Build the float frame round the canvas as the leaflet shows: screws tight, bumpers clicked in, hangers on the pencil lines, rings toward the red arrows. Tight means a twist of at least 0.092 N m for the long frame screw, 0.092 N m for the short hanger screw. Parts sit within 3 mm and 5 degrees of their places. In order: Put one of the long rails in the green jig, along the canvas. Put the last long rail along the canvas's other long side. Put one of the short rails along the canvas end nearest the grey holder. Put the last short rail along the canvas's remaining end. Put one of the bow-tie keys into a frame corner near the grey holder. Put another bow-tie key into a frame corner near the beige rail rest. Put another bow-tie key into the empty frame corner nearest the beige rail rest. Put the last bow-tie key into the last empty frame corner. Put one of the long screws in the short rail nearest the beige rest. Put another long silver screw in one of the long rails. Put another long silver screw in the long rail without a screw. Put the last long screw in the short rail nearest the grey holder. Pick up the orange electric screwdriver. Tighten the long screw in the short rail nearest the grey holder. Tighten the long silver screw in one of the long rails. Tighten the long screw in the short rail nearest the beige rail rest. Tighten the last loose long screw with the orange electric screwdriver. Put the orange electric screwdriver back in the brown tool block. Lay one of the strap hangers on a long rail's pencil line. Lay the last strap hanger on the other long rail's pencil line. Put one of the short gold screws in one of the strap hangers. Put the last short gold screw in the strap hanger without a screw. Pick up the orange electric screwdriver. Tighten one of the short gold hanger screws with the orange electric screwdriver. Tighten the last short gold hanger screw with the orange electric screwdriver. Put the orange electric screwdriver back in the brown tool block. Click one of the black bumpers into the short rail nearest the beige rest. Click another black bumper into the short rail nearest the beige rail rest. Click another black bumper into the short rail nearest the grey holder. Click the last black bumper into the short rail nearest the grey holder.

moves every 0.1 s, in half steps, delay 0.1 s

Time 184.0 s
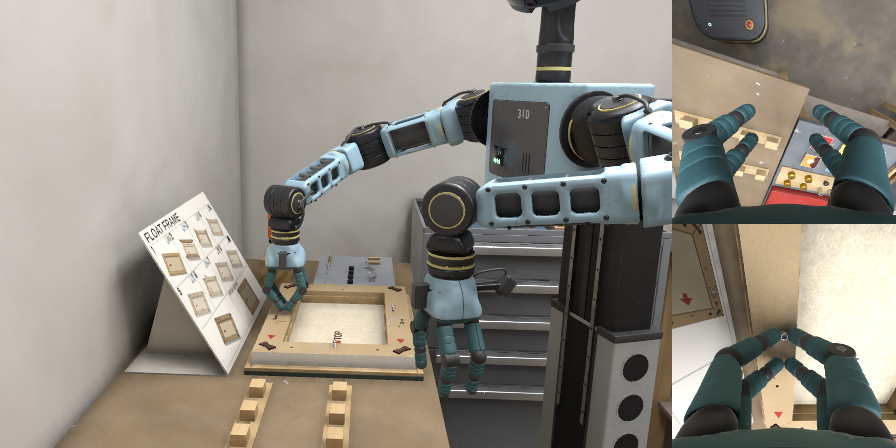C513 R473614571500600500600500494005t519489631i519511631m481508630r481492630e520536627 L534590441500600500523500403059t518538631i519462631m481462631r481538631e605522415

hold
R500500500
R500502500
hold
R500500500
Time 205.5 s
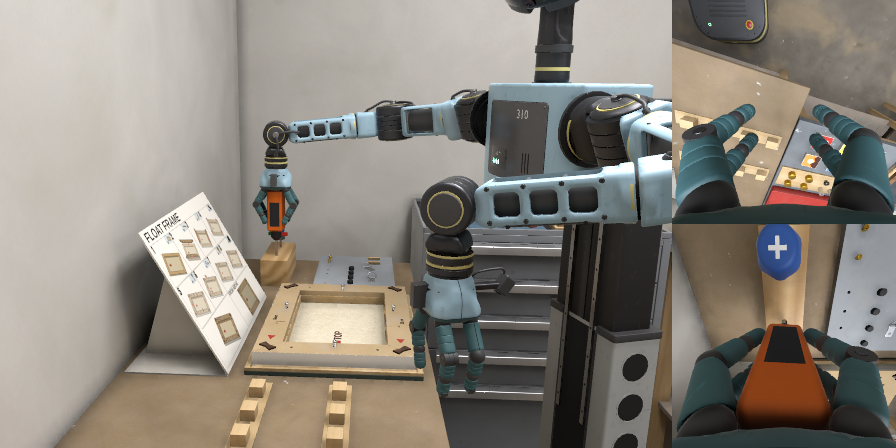C513 R461584656499600500600501493037t519474630i519528630m481525631r481473630e538522654 L533590441500600500523500403059t518538631i519462631m481462631r481538631e605522415

R527416471t499514496i500487497m500477492r500513497
R555450437t500515495i500486496m500476491r500514496
R582482408t500516495i500484496m500475490r500515496
R597500391t500517495i500483496m500473490r500516496
R603504387i500482495m500472489r500517495
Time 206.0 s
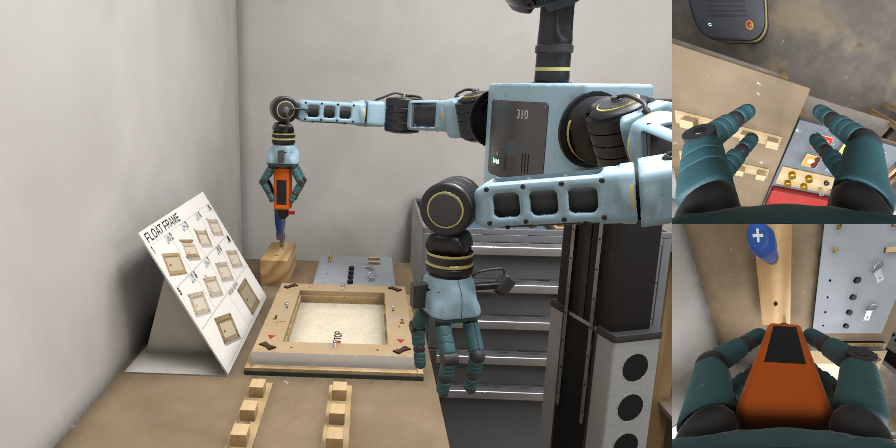C513 R468570647498600501600502493036t519475630i519527630m481524631r481474630e545518659 L533590441500600500523500403059t518538631i519462631m481462631r481538631e605522415

R603506385498498496500t499518494i500480494m500471488r500518494
R601508385t499519494i500479494m500470487r500520494
R601508385498498496500t499520493i500478493m500469486r500521493
R599510389t499521493i500477493r500522493
R597512391t499522492i500476491m500467484r500523492
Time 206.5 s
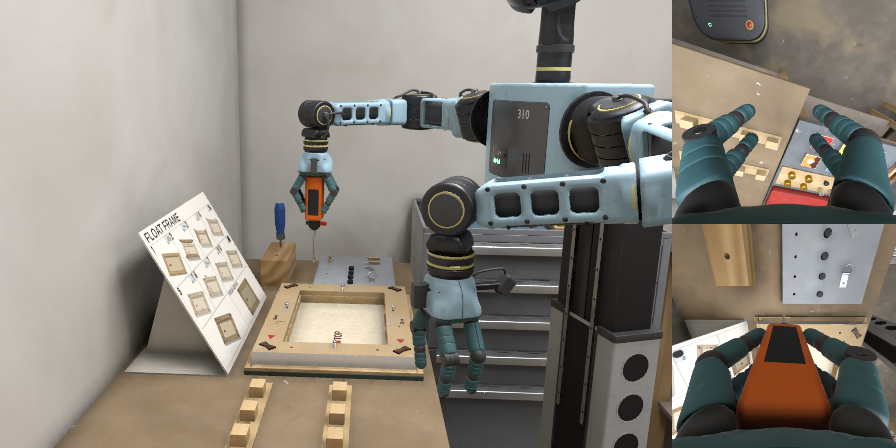C513 R489572623499600501600502494036t519475630i519527630m481524631r481474630e555516663 L533590441500600500523500403059t518538631i519462631m481462631r481538631e605522415

R582516412i500475491m500466484r500524492
R555520441498498496500t499523491i500473490m500465482r500525490
R529518471t499524491i500472490m500464482r500526490
Rt499525490i500471489m500463481r500527489
Ri501470488m500462480r501528489
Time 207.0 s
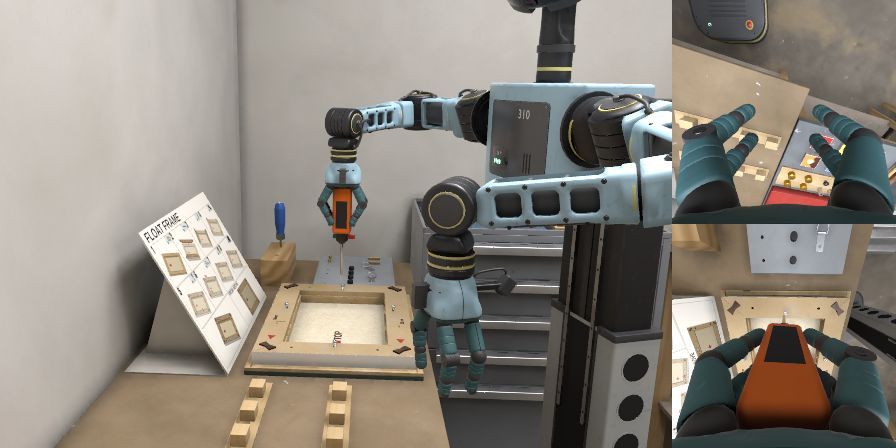C513 R504576606500600501600500495036t519475630i519527630m481524631r481475630e555517663 L533590441500600500523500403059t518538631i519462631m481462631r481538631e605522415

Rt499526490i501469488m500461479r501529488
Rt499527489i501468487m500460478r501531487
Ri501467485m500459476r501532486
Rt500528488i501466485
Rt500529488i501465484m500458475r501533485
Rt499530487i501464483m500457474r501535484
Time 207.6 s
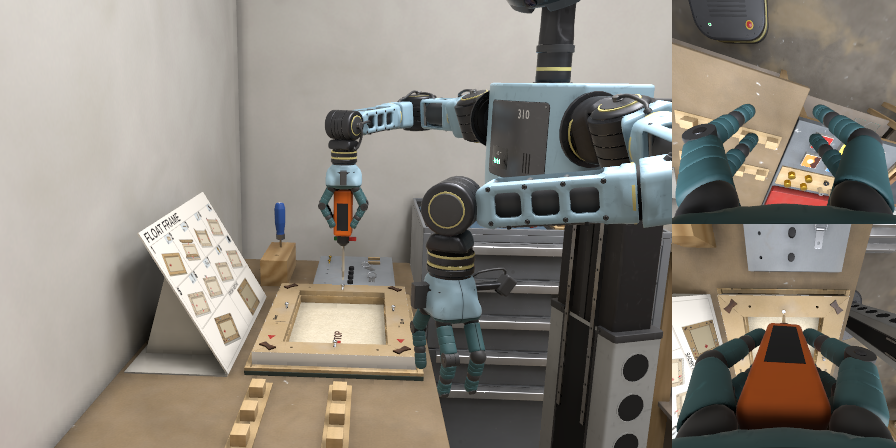C513 R504577606500600500600500495035t519475630i519527630m481523631r481475630e555517663 L533590441500600500523500403059t518538631i519462631m481462631r481538631e605522415

Rt499530486i501463482m501456473r501536483
Rt499531486i501462481m501456471r501536482
Rt499532485i501461480m501455470r501537481
Ri501460479m501454469r501538480
Rt499533484i501459478m501453468r501539479
R502500502
R502506508
R502510510
R502510508
R502506504
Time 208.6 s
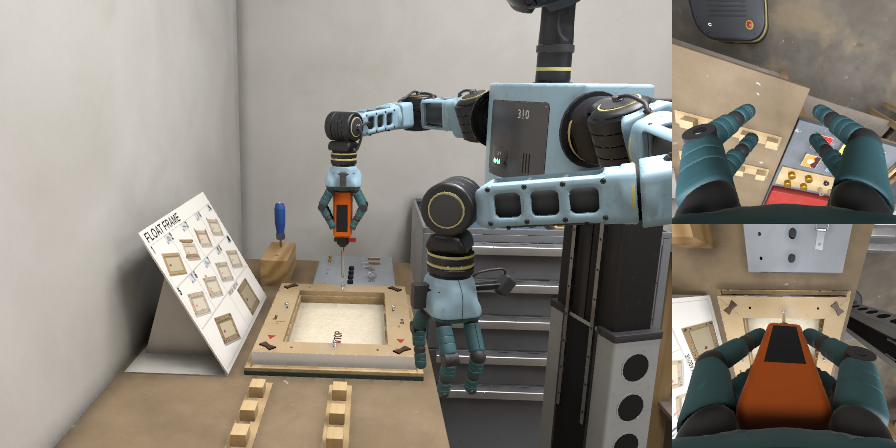C513 R504578607500600500600500495035t519475630i519526630m481523631r481475630e555517663 L533590441500600500523500403059t518538631i519462631m481462631r481538631e605522415

hold
hold
hold
R502498500
R504504500
R504512500
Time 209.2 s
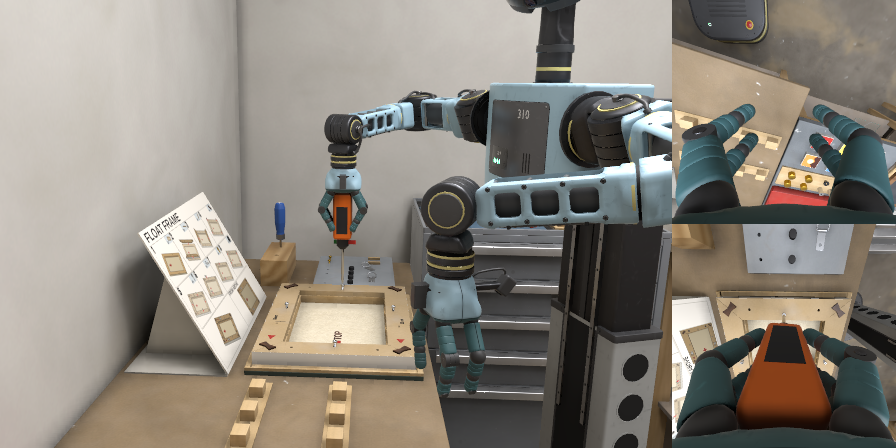C513 R504579607500600500600500495035t519475630i519526630m481523631r481475630e555517663 L533590441500600500523500403059t518538631i519462631m481462631r481538631e605522415

R504516500
R502518500
R502518500t499532485i501459478m501453467r501539479
R502514502
R500512502t499532484i500457476m500454469r500541476
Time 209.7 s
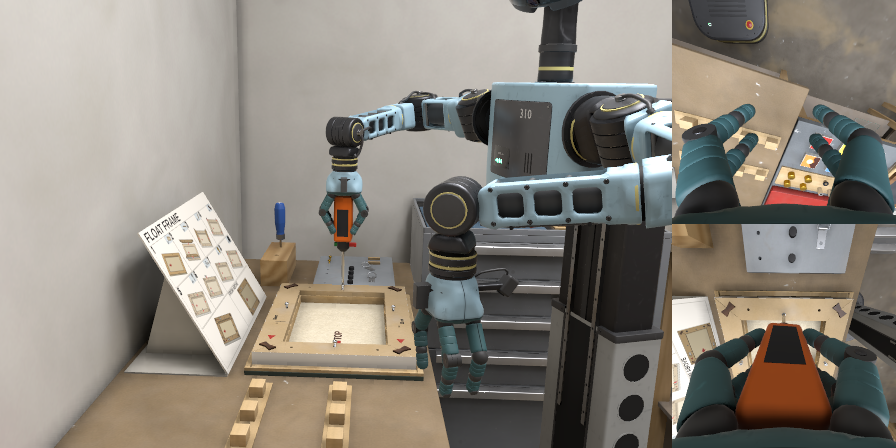C513 R504581607500600501600500495035t519475630i519526630m481523630r481475630e555517663 L534590441500600500523500403059t518538631i519462631m481462631r481538631e604522415

hold
hold
hold
hold
hold
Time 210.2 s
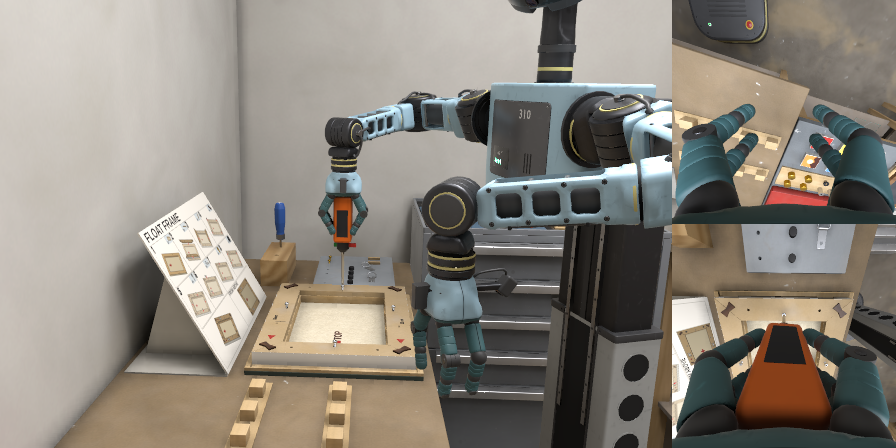C513 R504581607500600501600500495035t519475630i519526630m481523630r481476630e555517663 L534590441500600500523500403059t518538631i519462631m481462631r481538631e604522415

hold
R502510502
hold
hold
hold
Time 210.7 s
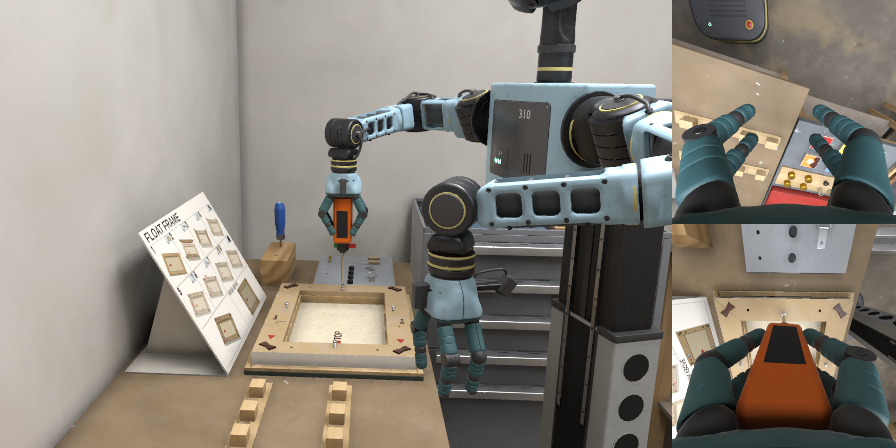C513 R504582607500600500600500495035t519475630i519526630m481523630r481476630e555518663 L534590441500600500523500403059t518538631i519462631m481462631r481538631e604522415

R502508502
hold
hold
R502508502
R502508502
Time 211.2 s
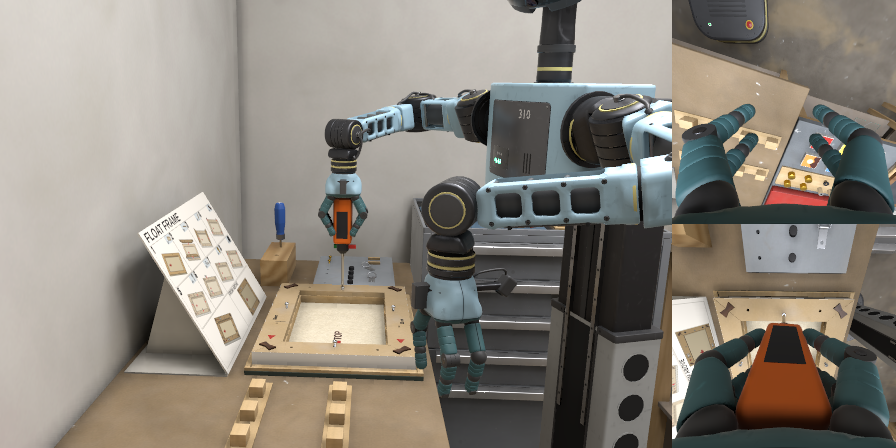C513 R504582607500600500600500495035t519475630i519526630m481523630r481476630e555518663 L534590441500600500523500403059t518538631i519462631m481462631r481538631e604522415

R502510502
hold
R502510502
hold
hold
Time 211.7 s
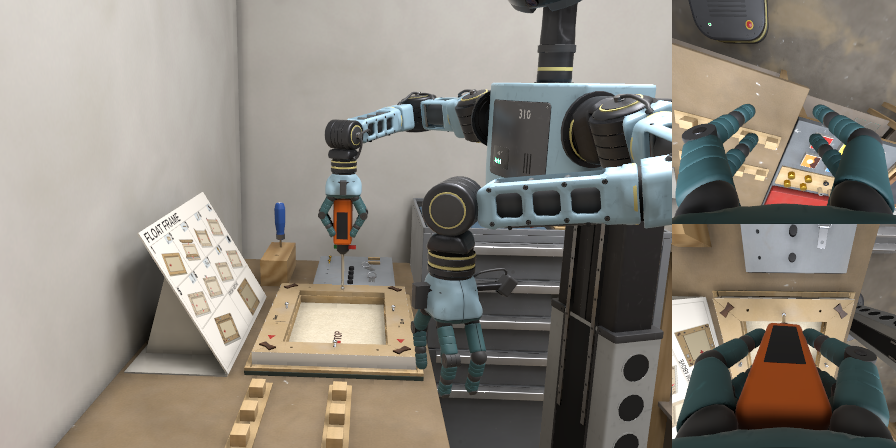C513 R504582607500600500600500495035t519475630i519526630m481523630r481476630e555518663 L534590441500600500523500403059t518538631i519462631m481462631r481538631e604522415

hold
hold
hold
R502508502
R502510502
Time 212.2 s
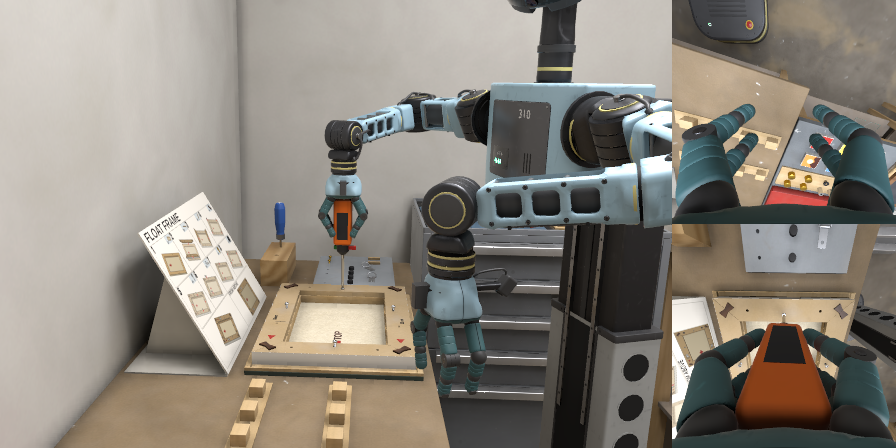C513 R504583607500600500600500496035t519475630i519526630m481523630r481476630e555518663 L534590441500600500523500403059t518538631i519462631m481462631r481538631e604522415

hold
hold
R502512502
hold
hold
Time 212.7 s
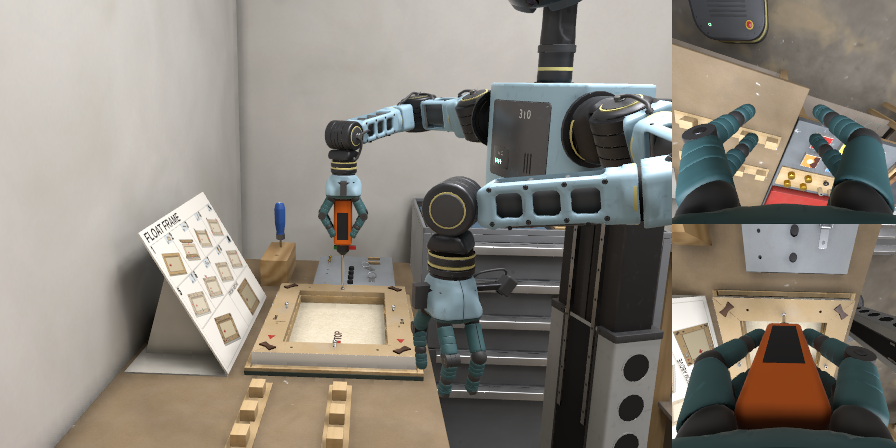C513 R504583607500600500600500497035t519475630i519526630m481523630r481476629e555518663 L534590441500600500523500403059t518538631i519462631m481462631r481538631e604522415

Ri500458477r500540478
R502510502
hold
R502512502
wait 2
R502510502500498500500
R502508502500492500500
R502506502500486500500
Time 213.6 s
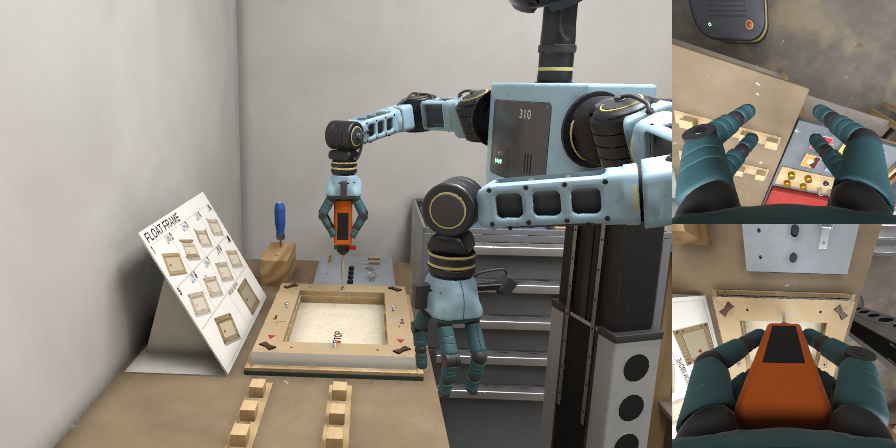C513 R504583607500600501600500498035t519475630i519526630m481523630r481476629e555518663 L534590441500600500523500403059t518538631i519462631m481462631r481538631e604522415

R502504504498486500500
R502504504498490500500
hold
R502504502500498500500
hold
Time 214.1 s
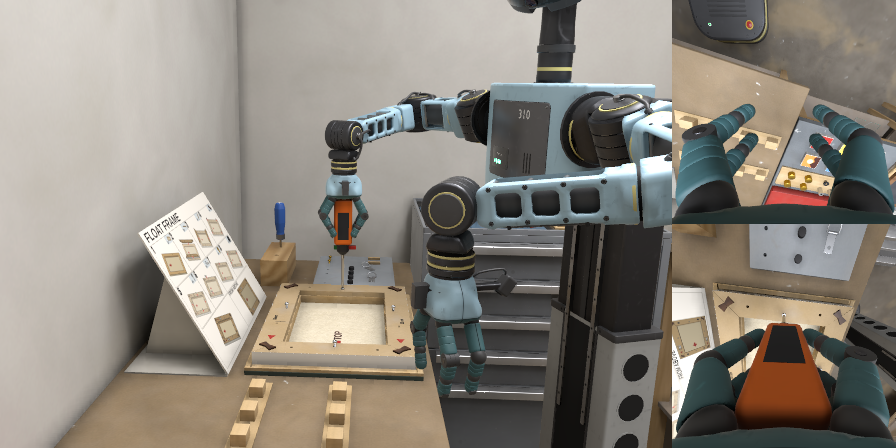C513 R504583607500600500600500506035t519475630i519526630m481523630r481476629e555518663 L534590441500600500523500403059t518538631i519462631m481462631r481538631e604522415

hold
R502486500
R506468496
R521454473
R543454442502502500500
R564466413502504498500
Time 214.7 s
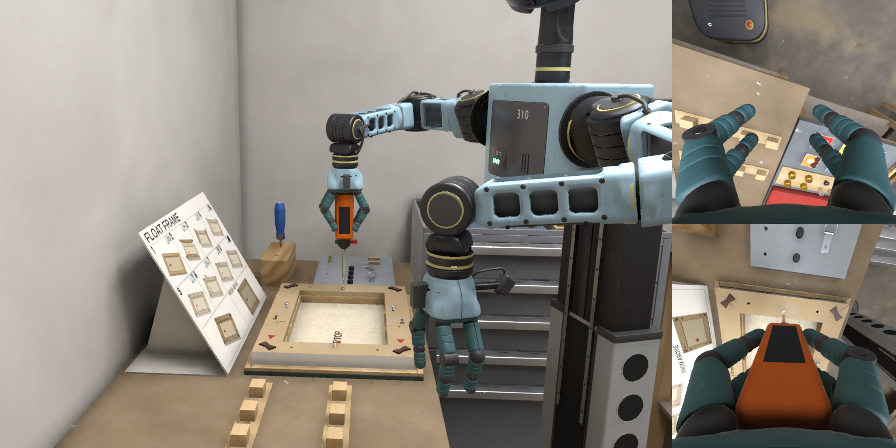C513 R507577603500600500600500506035t519475630i519526630m481523630r481476629e554517663 L533590441500600500523500403059t518538631i519462631m481462631r481538631e605522415

R573482394502504496500
R577492386502504494500
R578498384502504494500
R579500388502506496500e402538421
R573506396502504496500e408536416
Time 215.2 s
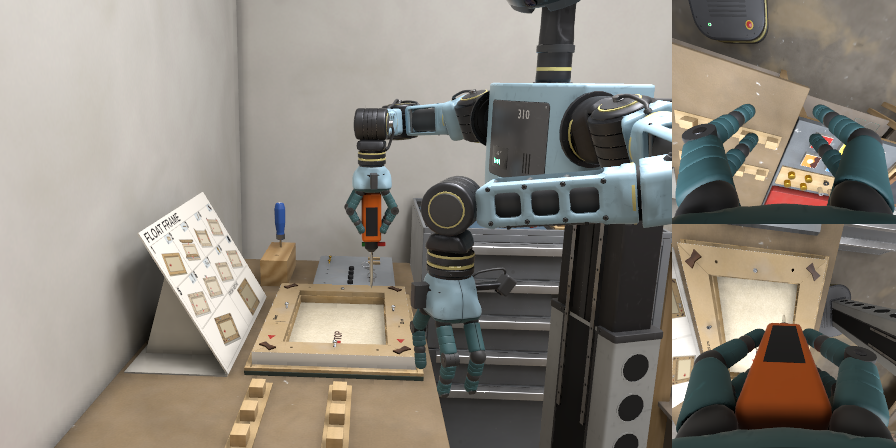C513 R521575582503600502600497503035t519475630i519526630m481523630r481476629e541523656 L533590441500600500523500403059t518538631i519462631m481462631r481538631e605522415

R554512425
R534516456500502498500
R517512483
R508506496
hold
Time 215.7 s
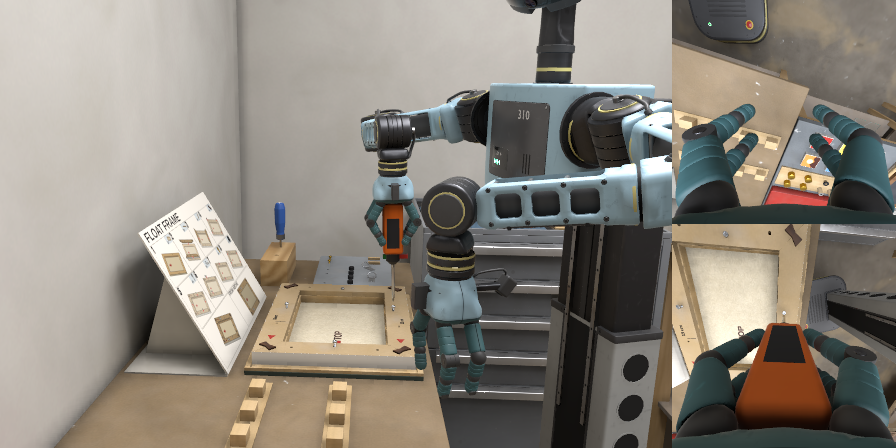C513 R529578569504600503600496500035t519475630i519526630m481523630r481476629e528529644 L533590441500600500523500403059t518538631i519462631m481462631r481538631e605522415

hold
hold
hold
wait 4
R502498504
hold
